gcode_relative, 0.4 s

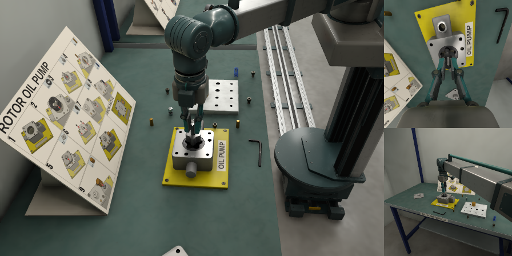R 575 635 976, 0 0 -100, -99 15 0, 11. Base. Camera 502 1197 1477, 10 -74 -67, -99 -10 -3

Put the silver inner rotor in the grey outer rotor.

G91 G1 X-0.4 Y0.8 Z-3.4 A0.0 B0.0 C-0.5 S0.0
